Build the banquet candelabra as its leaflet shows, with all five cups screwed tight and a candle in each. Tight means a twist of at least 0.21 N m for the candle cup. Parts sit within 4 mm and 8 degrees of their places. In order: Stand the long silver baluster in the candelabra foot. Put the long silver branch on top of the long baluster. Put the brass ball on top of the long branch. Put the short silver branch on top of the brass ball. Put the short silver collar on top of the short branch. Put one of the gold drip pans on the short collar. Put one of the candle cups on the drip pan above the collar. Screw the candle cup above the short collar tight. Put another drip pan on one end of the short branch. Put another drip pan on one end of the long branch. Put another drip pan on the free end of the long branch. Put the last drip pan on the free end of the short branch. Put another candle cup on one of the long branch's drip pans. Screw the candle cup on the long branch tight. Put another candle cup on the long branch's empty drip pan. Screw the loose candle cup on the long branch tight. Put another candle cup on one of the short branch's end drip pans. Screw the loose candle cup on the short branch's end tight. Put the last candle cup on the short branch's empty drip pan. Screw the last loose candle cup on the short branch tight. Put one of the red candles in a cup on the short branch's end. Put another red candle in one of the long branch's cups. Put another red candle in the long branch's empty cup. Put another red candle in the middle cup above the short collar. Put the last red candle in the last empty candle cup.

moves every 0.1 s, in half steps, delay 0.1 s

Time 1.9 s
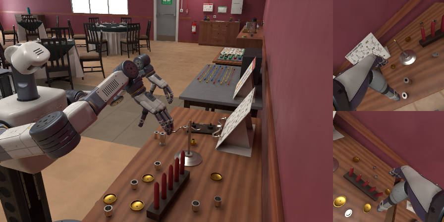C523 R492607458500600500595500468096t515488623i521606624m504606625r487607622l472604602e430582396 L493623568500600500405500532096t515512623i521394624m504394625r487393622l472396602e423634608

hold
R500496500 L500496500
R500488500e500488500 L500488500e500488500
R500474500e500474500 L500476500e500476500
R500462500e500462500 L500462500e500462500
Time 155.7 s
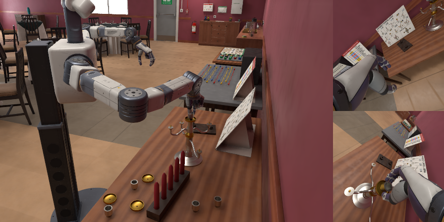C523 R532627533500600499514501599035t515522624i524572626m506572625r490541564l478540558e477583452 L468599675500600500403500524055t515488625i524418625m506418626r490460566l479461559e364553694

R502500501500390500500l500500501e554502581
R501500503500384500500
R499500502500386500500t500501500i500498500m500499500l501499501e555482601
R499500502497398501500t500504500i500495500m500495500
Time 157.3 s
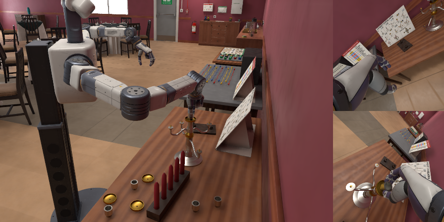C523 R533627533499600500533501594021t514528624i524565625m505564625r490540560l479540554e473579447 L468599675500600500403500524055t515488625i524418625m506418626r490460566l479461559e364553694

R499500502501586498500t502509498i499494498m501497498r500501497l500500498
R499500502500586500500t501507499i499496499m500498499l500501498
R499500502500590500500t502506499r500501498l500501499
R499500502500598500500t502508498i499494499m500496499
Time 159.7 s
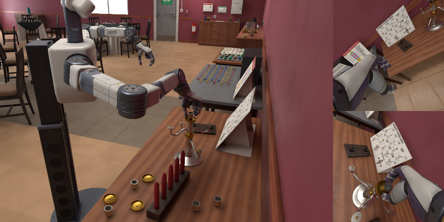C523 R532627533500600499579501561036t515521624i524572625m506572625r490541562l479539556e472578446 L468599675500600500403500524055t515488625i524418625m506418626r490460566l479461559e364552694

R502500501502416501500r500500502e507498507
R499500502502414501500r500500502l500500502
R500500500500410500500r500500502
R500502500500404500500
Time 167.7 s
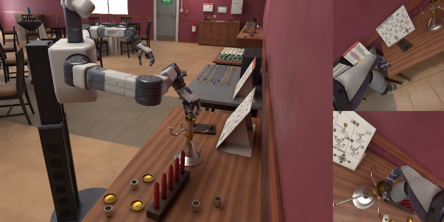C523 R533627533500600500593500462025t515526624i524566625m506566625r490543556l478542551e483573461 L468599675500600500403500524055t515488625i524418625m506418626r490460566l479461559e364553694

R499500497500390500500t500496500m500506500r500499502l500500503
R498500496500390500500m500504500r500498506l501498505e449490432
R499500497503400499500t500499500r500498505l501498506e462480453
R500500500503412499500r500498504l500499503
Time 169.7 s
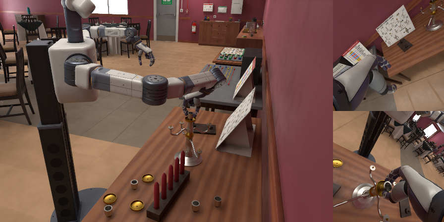C523 R533627533500600500422500563025t514527624i524567625m506566625r490540565l479539559e488578472 L468599675500600500403500524055t515488625i524418625m506418626r490460566l479461559e364553694

R498500499500614500500t505531487i498484495m499487494r500500497e446496397
R498498499500616500500t505531488i498483495m499486495r500500497l501501497
R497498501500610500500m500487495r500500497
R499498502501600498500t505528489i497485495r500500497l501501498
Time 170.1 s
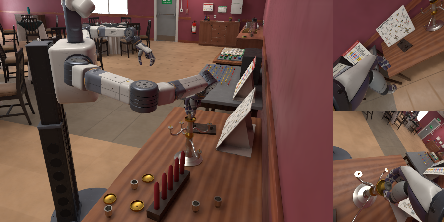C523 R533628533499600499490501600021t514530623i525566625m505565624r490540561l479540555e478577453 L468599675500600500403500524055t515488625i524418625m506418626r490460566l479461559e364553694

R499500502501592498500t505524491i497488496m501490496r500500497l500500498
R499498502501586498500t504519494i497491498m500493498l500500498e475472469
R499500502501582498500t504516495i498492498m500494498r500501498l500500498
R499500502501580498500t504514496i498493498m500495498l500501498
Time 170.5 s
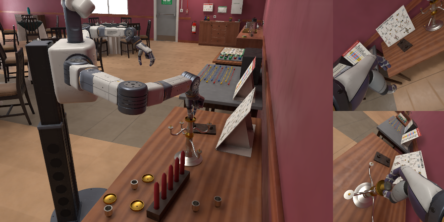C523 R533627533499600499553501585022t514529624i524566625m506565624r490540558l479540553e472572446 L468599675500600500403500524055t515488625i524418625m506418626r490460566l479461559e364553694

R499500502500582500500t503512497i499493498m500496499r500501499
R501500503500586500500t503511497r499501499
R501500503498594499500t503513497i499492498l500501499
R501500503498604499500t503517495i499491497m500494497r499501499
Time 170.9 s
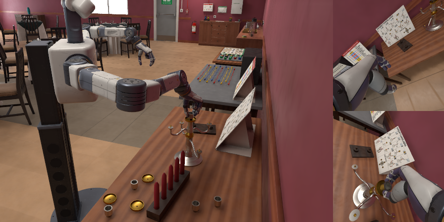C523 R532627533499600500592501540023t514528624i524566625m506565624r490541557l478541551e475572449 L468599675500600500403500524055t515488625i524418625m506418626r490460566l479461559e364553694

R501500503498610499500r500501499
R502500501498614499500t504519494i498489497m500492497r500502499
R502500501498600499500t504521494i498489497
R502498501497574501500t504520494e535504564
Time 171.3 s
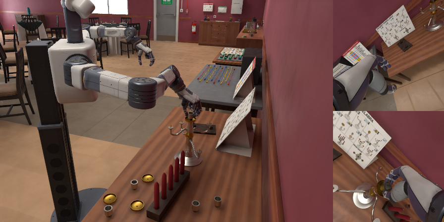C523 R532628533500600501593501464022t514528624i524566625m506565624r490543556l478542551e485575463 L468599675500600500403500524055t515488625i524418625m506418626r490460566l479461559e364553694

R502500501497530501500t502509498i500495499m500497499r500499500
R502500501497480501500t500499500i500501500m500501500
R503500499498436499500t500497500i500503500m500503500
R503500499500404500500t500496500i500505500m500505500
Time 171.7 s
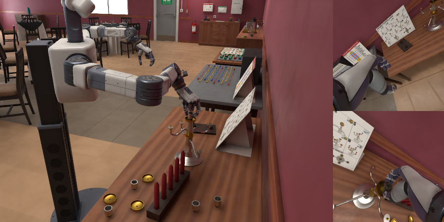C523 R532627533500600500590500455025t514527624i524567625m506566624r490542556l478542551e484575463 L468599675500600500403500524055t515488625i524418625m506418626r490460566l479461559e364552694

R501500498500390500500i500503500e445490416
R499500497500388500500m500501500
R498498499501394498500t500498500m500501500r500499502l500499501e455484444
R500500500501406498500t501498500i500501500r500497503l500499503
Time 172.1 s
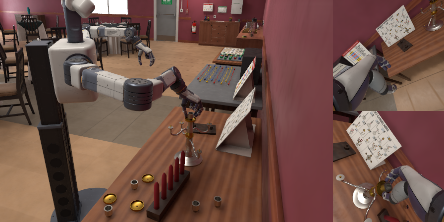C523 R532628533499600499595501530031t514524624i524570625m506569624r490542556l478542551e474573448 L468599675500600500403500524055t515488625i524418625m506418626r490460566l479461559e364552694

R501500498500416500500m500502501r500499506l501498506
R501500498500418500500i500502500l500499504
R503498499503420499500r500500503
R503498499503420499500r500500502l500500502
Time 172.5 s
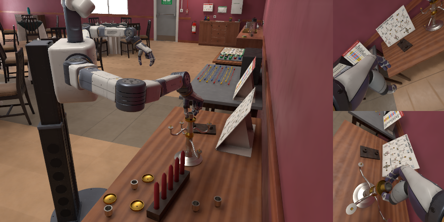C523 R532628533500600499560501580035t515522624i524571625m506571625r490540562l478540556e472573446 L468599675500600500403500524055t515488625i524418625m506418626r490460566l479461559e364552694

R502500501500414500500r500500502e521532526
R500502500500406500500m500501500r500500502
R500502500500400500500r500500502l500500502
R502500501500392500500r500500502
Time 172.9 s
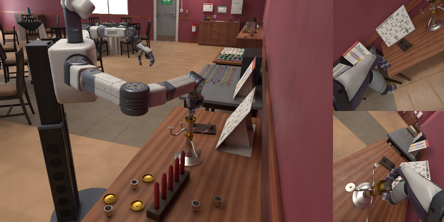C523 R532628533500600500501500600035t515522624i524572625m506572625r490540564l478540558e478579454 L468599675500600500403500524055t515488625i524418625m506418626r490460566l479461559e364553694

R499500502499386502500l501500501
R499500502499384502500e559494606
R501500503499396502500t500504500i500496500m500495500l501499501
R500500500498418499500
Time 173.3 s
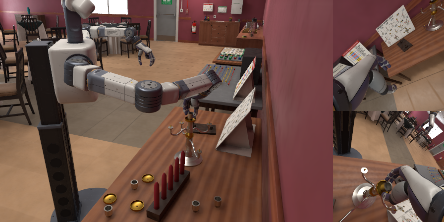C523 R533627533500600501429499571035t515522624i524572625m506572625r490540566l479540559e489579473 L468599675500600500403500524055t515488625i524418625m506418626r490460566l479461559e364553694

R499500497t500504500i500496500m500495500
R499498497497512501500t500504500i500496500m500496500e498492492
R499500497497558501500t501500500i500501500m501500500
R499500497498590499500t501508498i499497499m500497498r500500499l500500499
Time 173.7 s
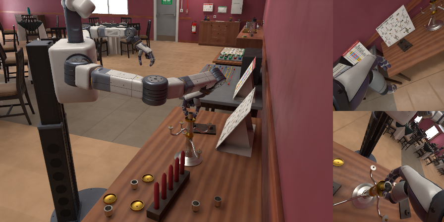C523 R533627534500600500419500559026t514526624i524567625m506566625r490540566l479539560e489578473 L468599675500600500403500524055t515488625i524418625m506418626r490460566l479461559e364553694

R499502497500608500500t503521494i499492498m500491496r500500497l500500497e451502400
R499500497500616500500t503532488i498485496m499485494
R498498499501612498500t504531487i498485495m499485494r500500497l501500497
R499498502501604498500t504530488i498484495m499484494r500500497l501501497
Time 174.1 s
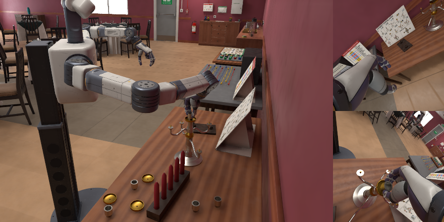C523 R533628533500600499482501598021t514529623i524566625m506565624r490540563l479539557e479578454 L468599675500600500403500524055t515488625i524418625m506418626r490460566l479461559e364553694

R499498502503594499500t504528489i498485495m500485494e459478446
R501498503503588499500t504526491i498486496m500486495r500500497l500500498
R499498502501584498500t503522492i498490497m500490496r500500497l500500498
R499500502500582500500t503518494i498492498m500492497l500500498
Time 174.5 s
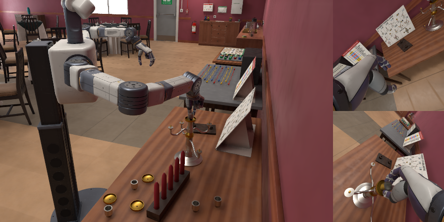C523 R532628533500600500547501588021t514529624i524565625m506564625r490540560l479540554e472574446 L468599675500600500403500524055t515488625i524418625m506418626r490460566l479461559e364553694

R499500502500582500500t503514496i498494498m500493498r500501498l500501498
R502500501500586500500t503512497i499495499m500494498
R502500501500594500500t502509498i499495499m500495499r500501499l500501499
R501500503500604500500r499501499l500501499
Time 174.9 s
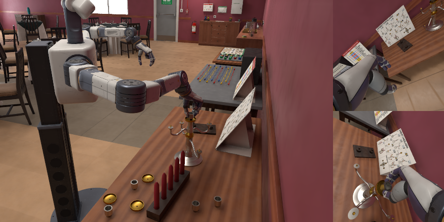C523 R532628533499600500589501546022t515528624i524566625m506565625r490541557l479541552e474573448 L468599675500600500403500524055t515488625i524418625m506418626r490460566l479461559e364553694

R502500501498610499500t502512497m500495498
R502500501498614499500r500501499
R502500501497606501500
R502500501497584501500
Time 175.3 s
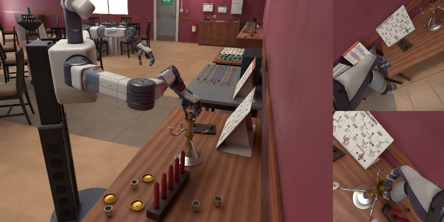C523 R532628533500600501595500469023t514527624i524565625m506564625r490542556l478541551e484576462 L468599675500600500403500524055t515488625i524418625m506418626r490460566l479461559e364554694

R500500500497556501500r499501499e524502547
R500500500499528502500
Rt505513497m500494498
Rr500501500
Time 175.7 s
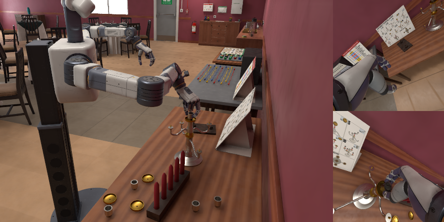C523 R532628533500600501580500439023t513527624i524565625m506565625r490542556l478542551e487576469 L468599675500600500403500524055t515488625i524418625m506418626r490460566l479461559e364552694

hold
R502500501498498499500t503510498m500496499
R502500501500480500500t501504499i500498499m500498499
R502500501500458500500t500499500i500501500m500501500r500499500
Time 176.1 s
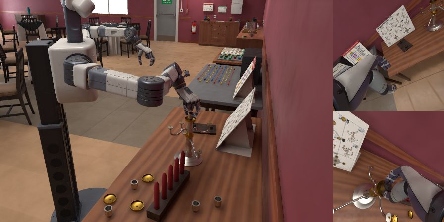C523 R532628533500600500581500441023t514527624i524565625m506565625r490543556l478542551e487576468 L468599675500600500403500524055t515488625i524418625m506418626r490460566l479461559e364552694

R501500498500430500500t500497500i500503500m500503500
R500500500500408500500t499496500i500505500m500505500
R498500499500396500500t500496500i500505500m500506500r500500503l501498502e450488424
R499500497500394500500m500504500r500499504l501498506
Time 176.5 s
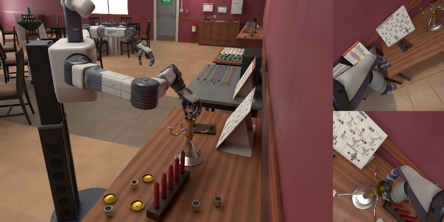C523 R533628534500600499600500491031t514523624i524569625m506569625r490542556l478541551e479575455 L468599675500600500403500524055t515488625i524418625m506418626r490460566l479461559e364552694

R499500497502400501500r500497505
R501500498502404501500r500499505l500499503e468486462
R500500500503416499500r500500504l500500502
R502498501503432499500r500501503l500500502
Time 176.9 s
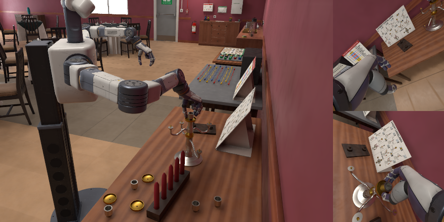C523 R532627533500600499581501558035t514521624i524571625m506572625r490540563l479539557e473572446 L468599675500600500403500524055t515488625i524418625m506418626r490460566l479461559e364552694

R500502500503454499500r500500502
R500500500503478499500r500500502l500500502
hold
R500498500500500500500
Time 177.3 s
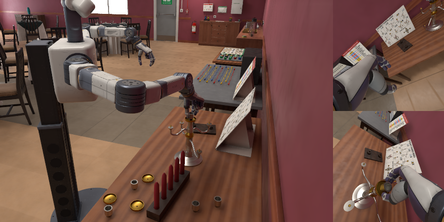C523 R533627533500600500562499578036t514521624i524571625m506572625r490541565l478539559e472573446 L468599675500600500403500524055t515488625i524418625m506418626r490460566l479461559e364552694

Rt501505500i500496500m500495500
hold
Rt500505500
Rt500504500i500496500m500495500
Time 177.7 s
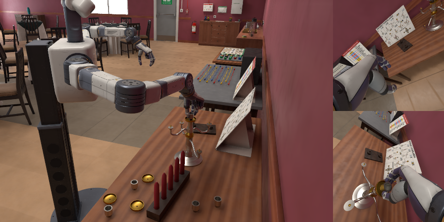C523 R533627533500600500563500578028t515525624i524568625m506567625r490541566l478539560e472573446 L468599675500600500403500524055t515488625i524418625m506418626r490460566l479461559e364552694

Rt500499500
Ri500496500m500495500
R500502500500508500500t501508499i499498500m500498499
R500502500499526502500t502521495i499493498m500493497r500500497l501500498
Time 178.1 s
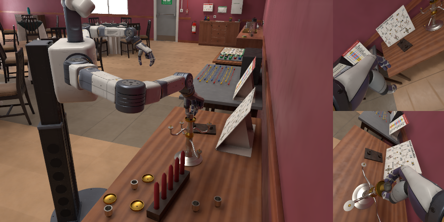C523 R533627533500600500564500577025t515525625i524565625m506564626r490541566l478539560e472573446 L468599675500600500403500524055t515488625i524418625m506418626r490460566l479461559e364552694

R498502499499548502500t503532489i498488496m499488494
R500502500500568500500t504532487i498486495m499485493r500500497l501501497e509492508
R502500501500580500500t505532487i498484494m499483492r500500497l501500497
R502500501500586500500m500483493l501500498
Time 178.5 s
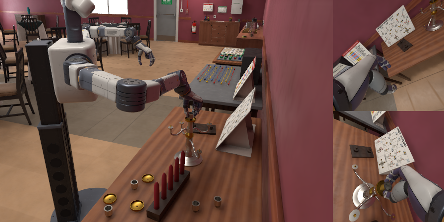C523 R532628533500600500591500542021t512529624i524565625m505564625r490541562l479540556e474572448 L468599675500600500403500524055t515488625i524418625m506418626r490460566l479461559e364552694

R503500502500586500500t507531488r500500497l500500498
R503500502500586500500t509532488r500500497l500500498e541502554
R502500504500586500500
R502500504499586502500t512532487i496486495r500501497l500501498
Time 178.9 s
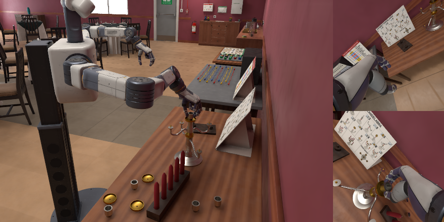C523 R532628533500600501598500482020t509528624i525563624m507564625r490540559l479540554e482573458 L468599675500600500403500524055t515488625i524418625m506418626r490460566l479461559e364552694

R502500504499578502500e540502570
R503500502499562502500
R502500501498540499500t515533487r499501499l500501498
R502500501500520500500
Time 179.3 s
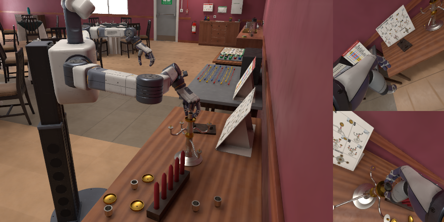C523 R533628533501600500581499442020t509529624i524563624m507564625r490542557l478541552e487574468 L468599675500600500403500524055t515488625i524418625m506418626r490460566l479461559e364554694

hold
R503500502t516533486r500501499
hold
Rt514526492i498489497m499487495
Rt504509498i499496499m499495498
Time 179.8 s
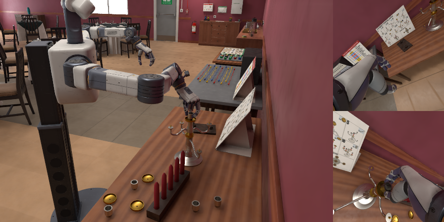C523 R532627533501600500580499440021t509528624i524563625m507564625r490543556l478541551e488574469 L468599675500600500403500524055t515488625i524418625m506418626r490460566l479461559e364554694

Rt499499500i500501500m500501500r500499501
Rt499497500i500503500m500503500
Rt501496500i500505500m501505500
Rt505493500i500509500m500508500r500499504l501498502
Rt507495500i500505500m500506500l501498505
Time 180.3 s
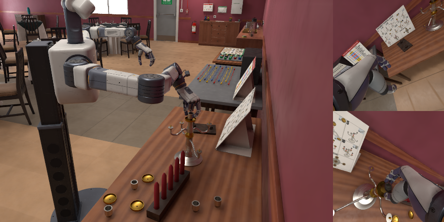C523 R533627534501600500579500439029t508524624i524567625m507569625r490542557l478541551e488574469 L468599675500600500403500524055t515488625i524418625m506418626r490460566l479461559e364554694

Rt505498500m500502500l500499504
R498500499499496502500t503501500r500499505l500499503
R498500499499482502500m500499500l500501503
R498500499500462500500i500500501r500500504l500500503
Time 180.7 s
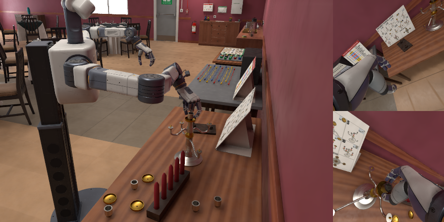C523 R533627534500600500581500441036t514521624i524571625m507572625r490540563l478539556e487574468 L468599675500600500403500524055t515488625i524418625m506418626r490460566l479461559e364554694

R498500499500438500500r500500502l500500503
R499500497500418500500e462488434
R499500497500410500500r500500501
R498500499503410499500l501500501
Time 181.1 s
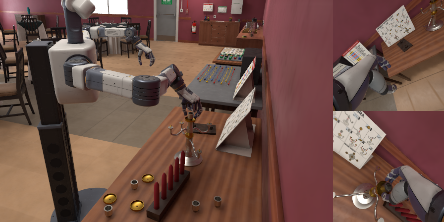C523 R533627533500600499599500485036t515521624i524572626m507572625r490540565l478539559e481572456 L468599675500600500403500524055t515488625i524418625m506418626r490460566l479461559e364553694

R498502499503426499500
R500500500501446498500
R500498500500470500500
hold
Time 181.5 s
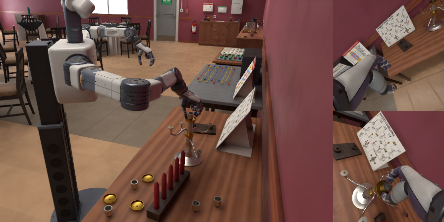C523 R532628533500600499595500532036t515521624i524571626m507572625r490540566l479539560e475572449 L468599675500600500403500524055t515488625i524418625m506418626r490460566l479461559e364553694

hold
Rt500505500i500493500m500495500
hold
Ri500493500m500495500
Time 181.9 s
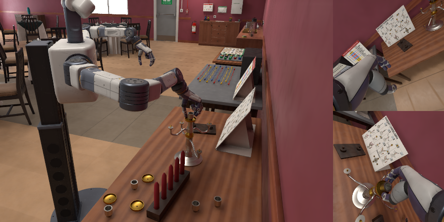C523 R532627533500600500594500534031t515523624i524568626m507570625r490540566l479539560e475572449 L468599675500600500403500524055t515488625i524418625m506418626r490460566l479461559e364553694

Rt500504501i500495500m500495500
R500502500500504500500t500501500i499498499m500495500
R500502500500518500500t500499500m500494500
R499502502500538500500t501512497i498491498m499495498r500500499l500500499e517500521
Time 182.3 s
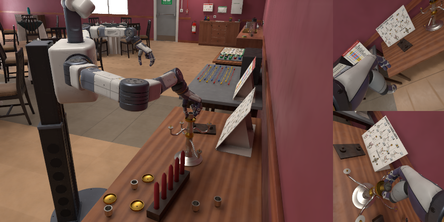C523 R533627533500600500595500531025t515525625i524565626m507565626r490540566l479539560e475573449 L468599675500600500403500524055t515488625i524418625m506418626r490460566l479461559e364553694

R500502500500562500500t503524492i498485496m499490495r500500497l500500497
R500500500500580500500t504533488i498482494m499486493e540498555
R500500500500590500500t507533488i497482494m499485493r500500497l501500497
R502500501500590500500r500500497l501501498
